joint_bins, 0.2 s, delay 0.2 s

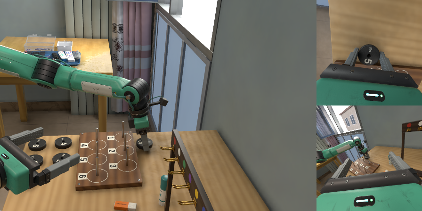R joints -27 62 43 121 -56 39 -40, 506 -431 1073, 77 64 -7, 63 -77 -9, 110. L joints 73 -12 -57 35 -136 85 34, 783 -86 830, 21 -3 -98, -11 -99 0, 59. Torso joints 555. Camera 565 -993 1452, 24 86 -45, 97 -23 7

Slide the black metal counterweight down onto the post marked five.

128 128 128 128 128 128 128 255 136 131 132 143 132 145 129 115 128
